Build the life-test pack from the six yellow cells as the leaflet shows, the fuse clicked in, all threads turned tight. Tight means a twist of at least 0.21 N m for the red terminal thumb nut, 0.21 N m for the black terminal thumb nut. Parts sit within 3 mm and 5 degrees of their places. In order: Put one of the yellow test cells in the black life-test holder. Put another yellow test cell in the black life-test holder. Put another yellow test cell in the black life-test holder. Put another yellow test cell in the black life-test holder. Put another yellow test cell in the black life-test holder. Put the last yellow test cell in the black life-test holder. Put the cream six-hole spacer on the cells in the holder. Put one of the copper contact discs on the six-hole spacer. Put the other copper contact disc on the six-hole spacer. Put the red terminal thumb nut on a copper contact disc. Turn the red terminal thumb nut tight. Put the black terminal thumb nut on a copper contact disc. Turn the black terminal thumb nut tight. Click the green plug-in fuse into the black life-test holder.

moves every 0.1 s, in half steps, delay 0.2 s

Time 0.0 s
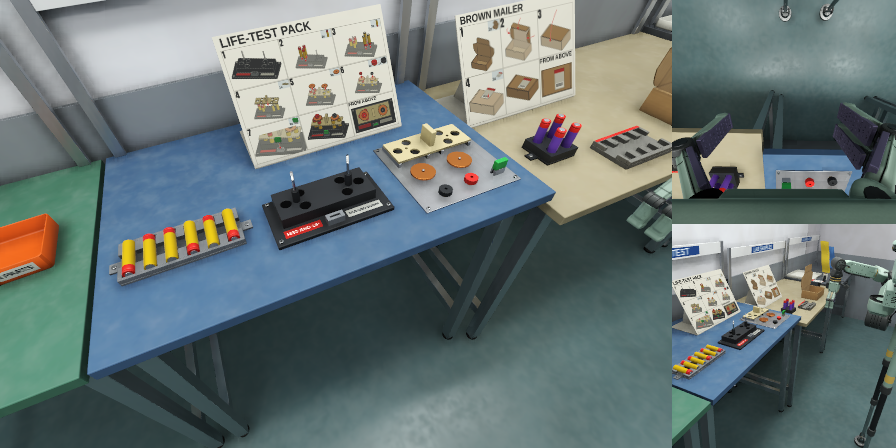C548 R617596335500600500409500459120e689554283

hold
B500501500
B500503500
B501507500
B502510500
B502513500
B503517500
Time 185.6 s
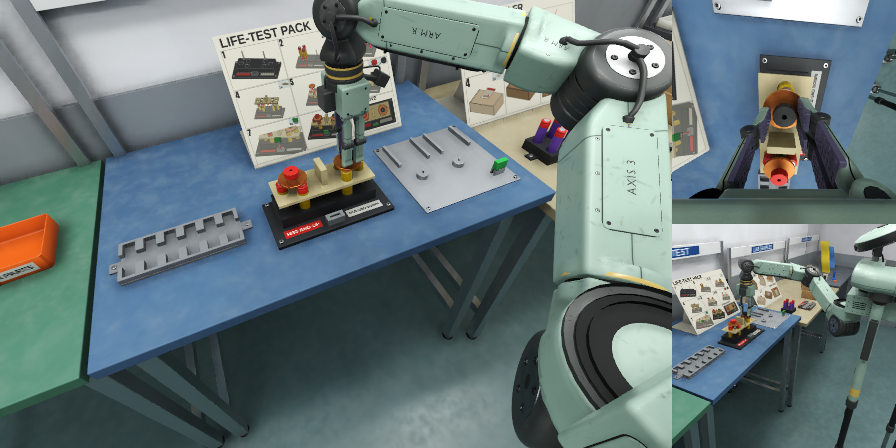C548 R498600389500600500546500411034e578552349

R500500500500388500500
R500500500500390500500
R500500500500388500500e497532513
R500500500500388500500
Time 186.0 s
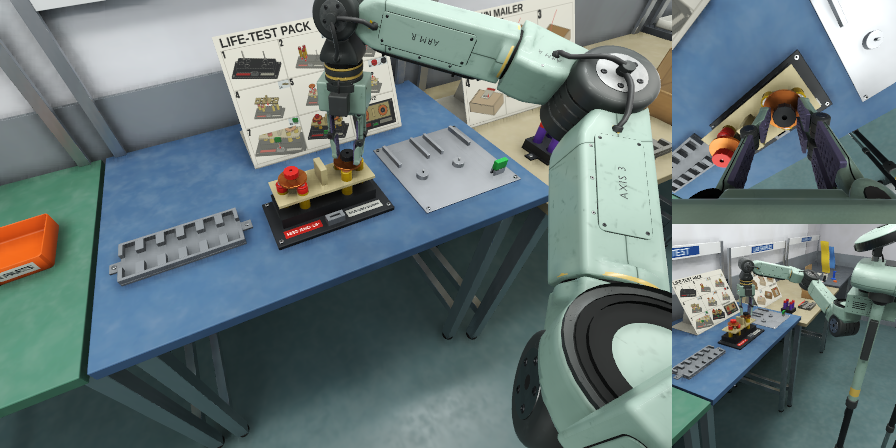C548 R498600389500600500597500474034e578558352

R500502500500388500500e500500500
R500500500498388501500
R500498500500390500500e499506503
R500500500500388500500e501492497
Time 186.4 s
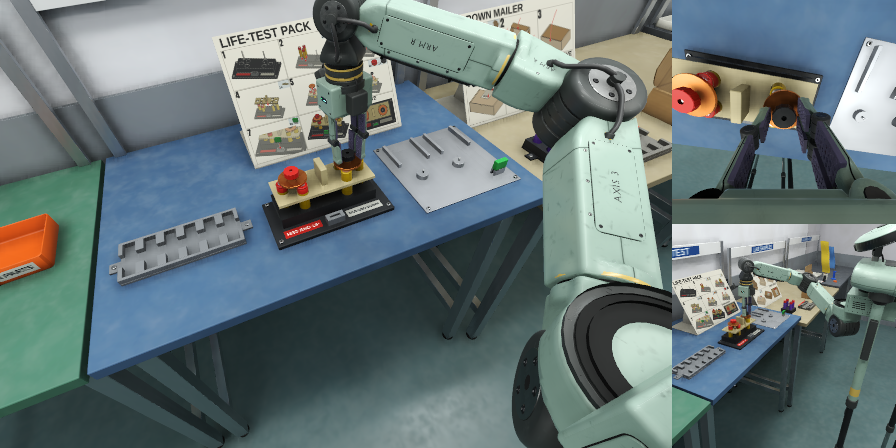C548 R498600389500600500584500555034e578562353

R499502498500388500500
R500500500500390500500e499508503
R500500500498388501500e501494497
R500500500498386501500
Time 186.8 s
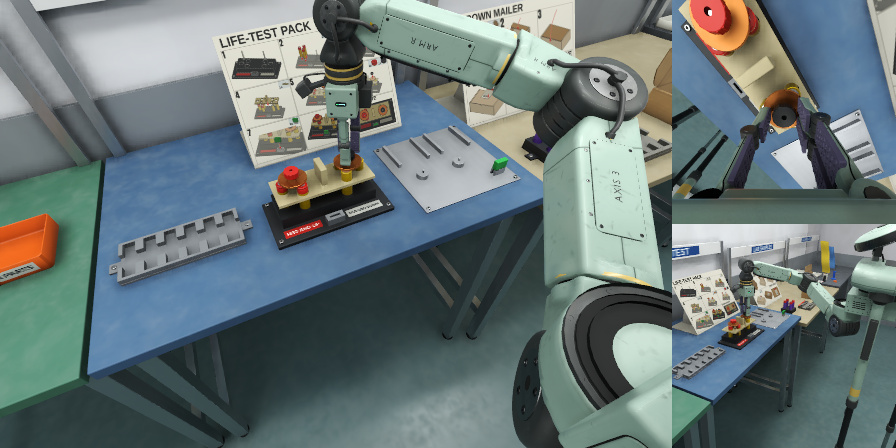C548 R498600389500600500507500600034e578561353

R500498500500386500500
R500500500500390500500e499494498
R500502500500388500500
R500498500500390500500e501506502
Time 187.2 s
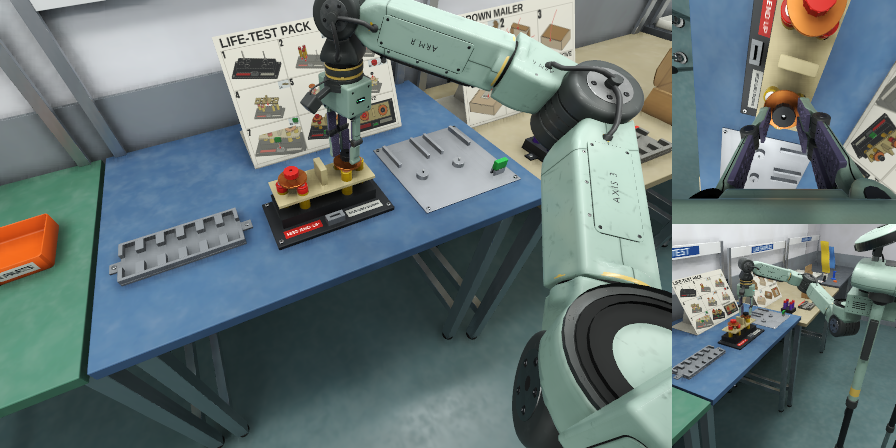C548 R498599389500600500438500578034e577563354

R500500500500386500500e501494497
R500502500500388500500e503492496
R500500500500390500500
R500500500498386501500
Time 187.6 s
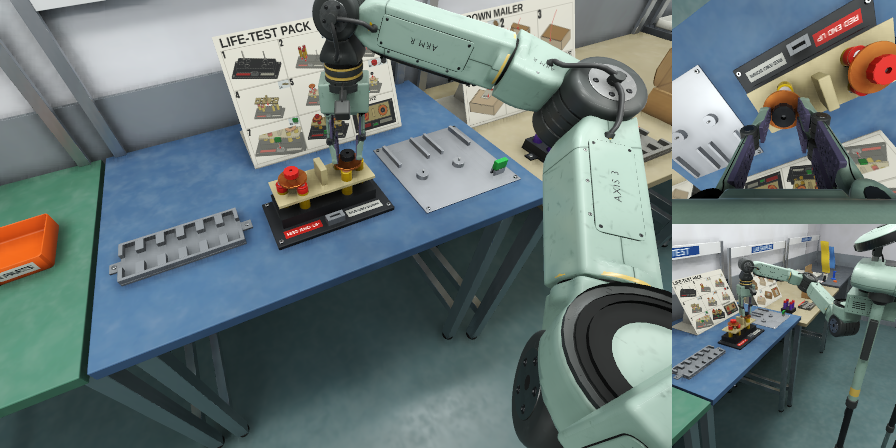C548 R498600389500600500400500496034e577561353

R500502500498388501500
R500500500500414500500
R500500500500458500500
hold
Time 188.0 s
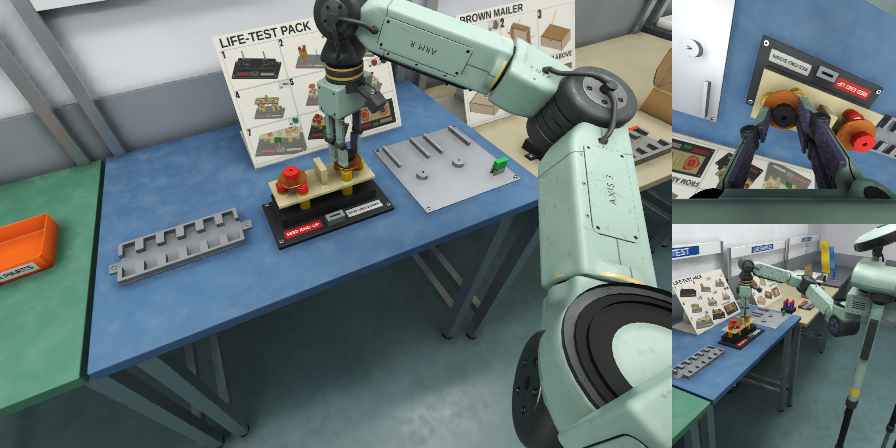C548 R498600389500600500428500430034e577565354

hold
R500500500502502499486
hold
R500500500500500500500
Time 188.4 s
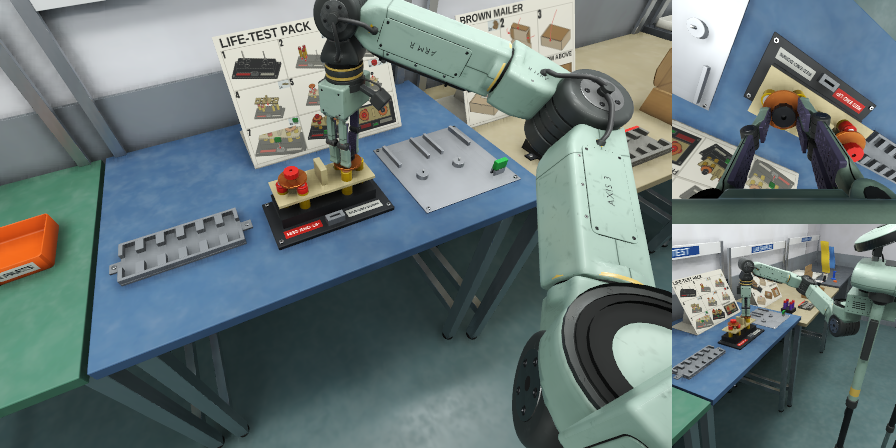C548 R498600389500600500442500418034e577566355

hold
hold
hold
hold
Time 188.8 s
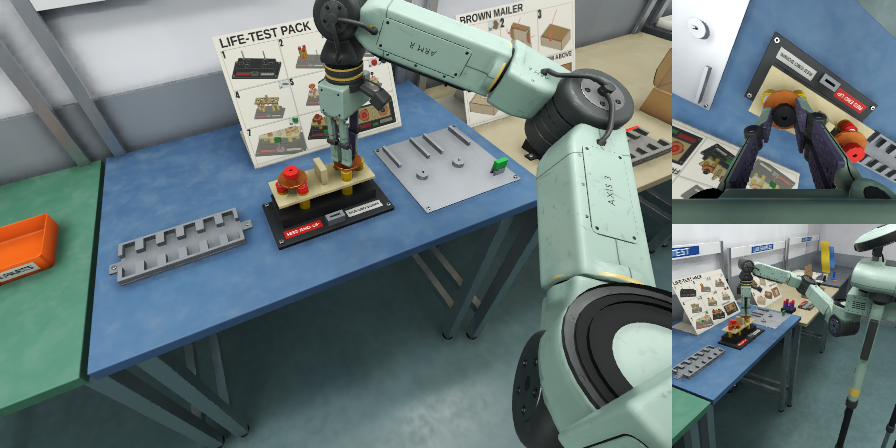C548 R498600389500600500442500418028e577566355

R500500500500500500490
R500500500500524500500e505468488
R500500500500570500500e507452483
R500500500500600500500
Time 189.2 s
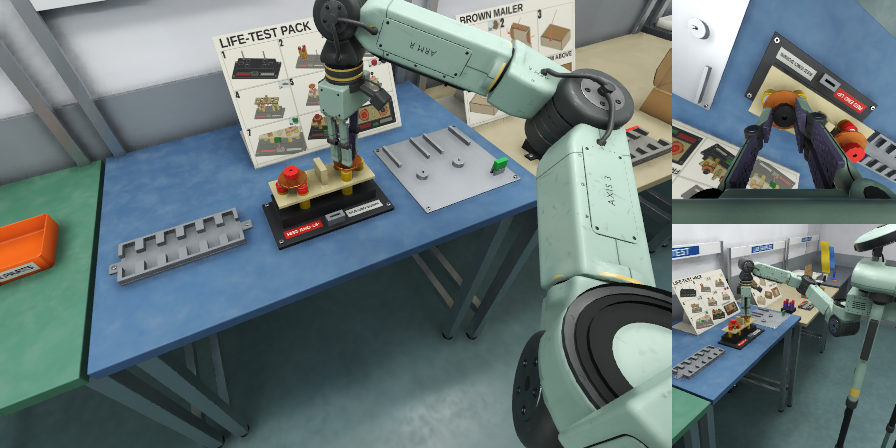C548 R498600389500600500440500420027e577566355

R500500500500612500500
R500500500500614500500e501484493
R500500500500614500500
R500500500500612500500
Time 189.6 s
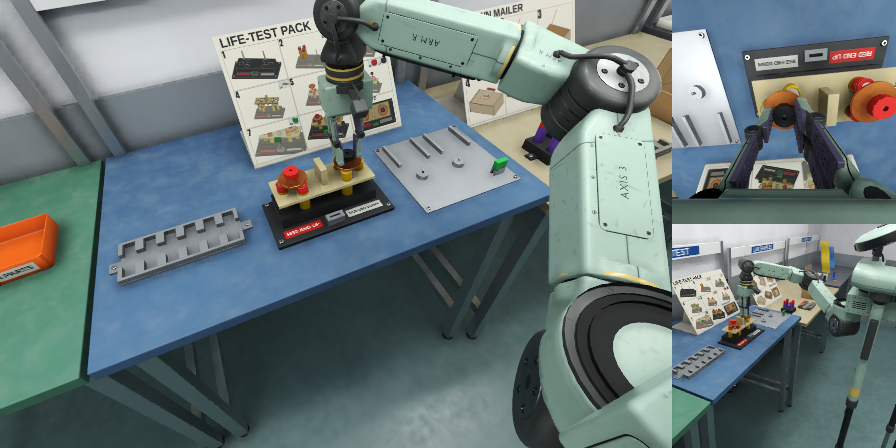C548 R498600389500600500402500480027e578558352

R498500501500612500500
R498500501500612500500
R498500501500614500500e497486495
R498500501499612498500e498510505
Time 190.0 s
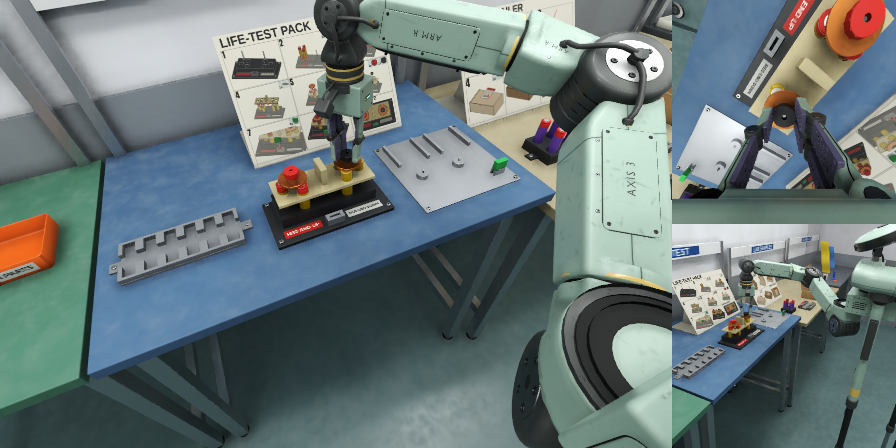C548 R498600389500600500420500560027e578553350

R498500501499612498500
R498500501499612498500e497504504
R498500501500612500500e499506503
R498500501500610500500e498502501
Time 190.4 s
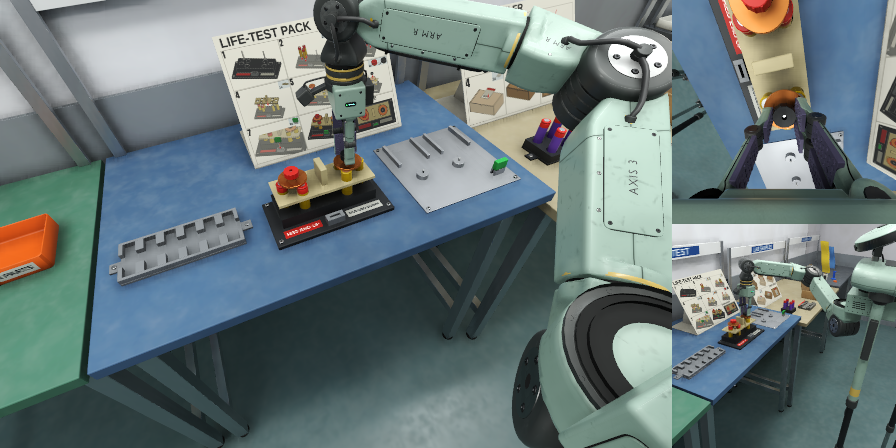C548 R498600389500600500491500600027e578552349

R498500501500612500500e499506503
R501500502500612500500
R501500502500612500500e498498501
R501500502500612500500e498498501
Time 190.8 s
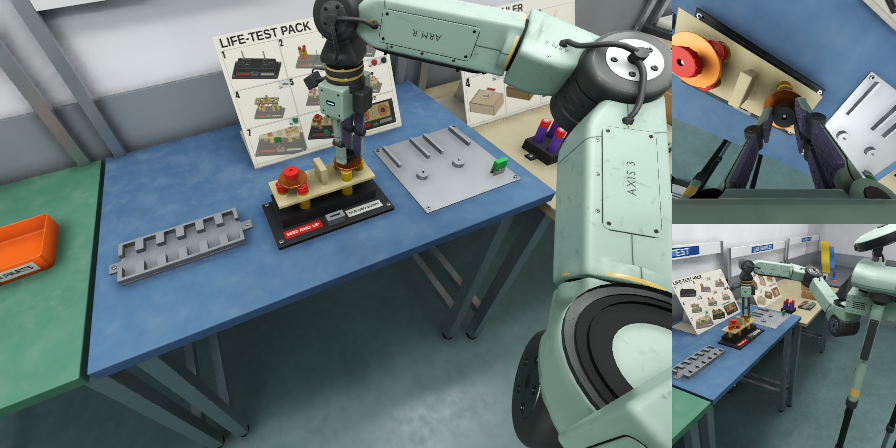C548 R498600389500600500567500574027e578553350

R500500500499614498500e497498499
R500500500499616498500e498502501
R500500500499612498500
R500500500499612498500e498500501
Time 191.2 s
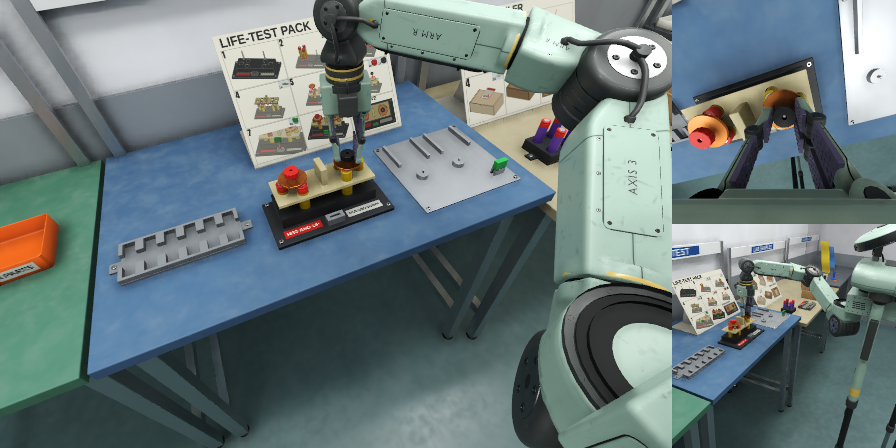C548 R498600389500600500600500499027e578552349

R500500500499614498500e498502501
R500498500499612498500e497506504
R500498500499614498500e496502502
R500498500499612498500
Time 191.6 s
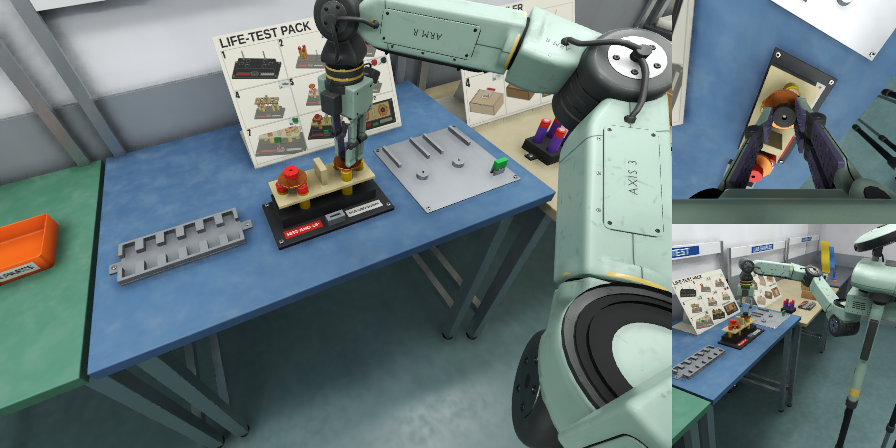C548 R498600389499600500566501425027e578552349

R500498500499612498500
R500498500499586498500
R500498500499542498500
hold
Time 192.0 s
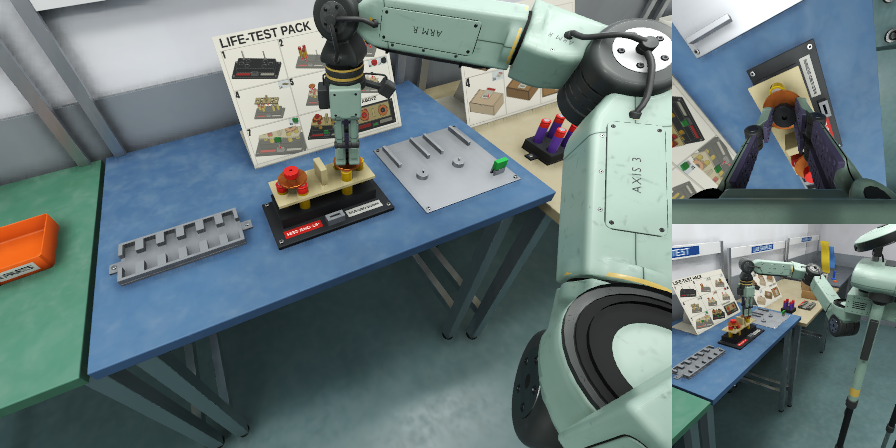C548 R498600389500600500491500400027e578549348

R500498500500502500500
hold
hold
R500498500500500500510
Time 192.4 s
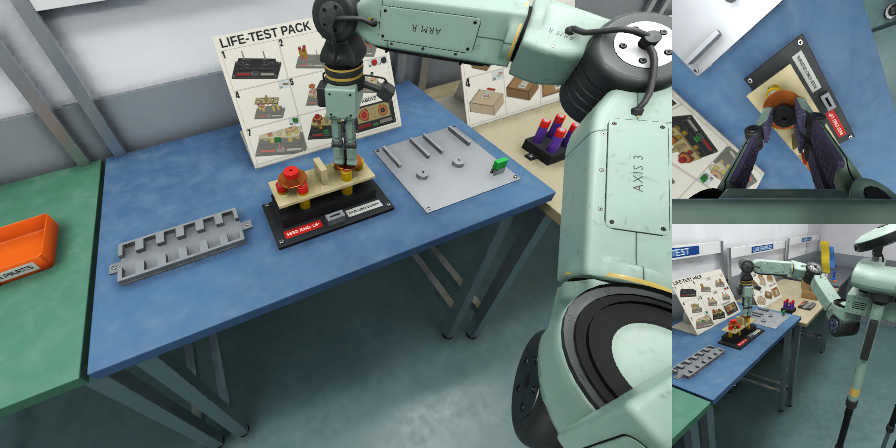C548 R498600389500600500481500402027e578548347

R500498500500500500507
hold
hold
R500502500500476500500
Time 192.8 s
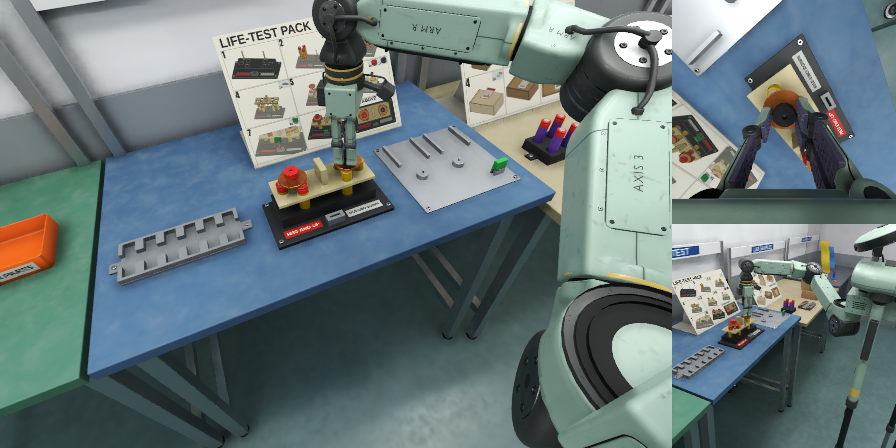C548 R498600389500600500481500402034e577547347

R500502500498434501500
R500500500498406501500
R500500500500394500500e502534517
R500500500500394500500
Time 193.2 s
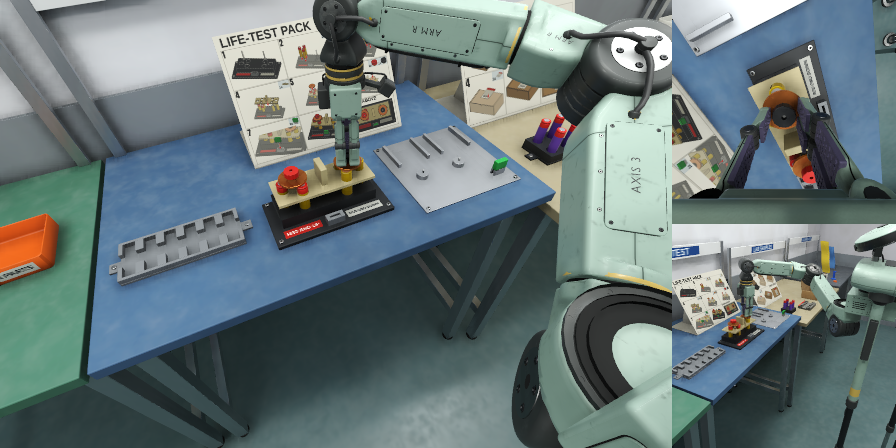C548 R498600389500600500512500401034e578549348

R500500500500394500500
R500500500500396500500
R499500498500396500500
R500502500500394500500
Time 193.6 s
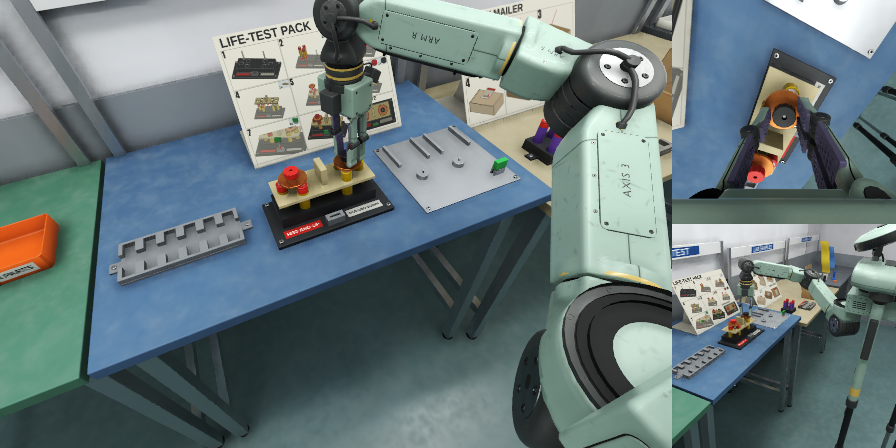C548 R498600389500600500579500438034e578556351

R500502500500394500500
R500500500500396500500
R500500500500394500500e500502500
R500500500500396500500
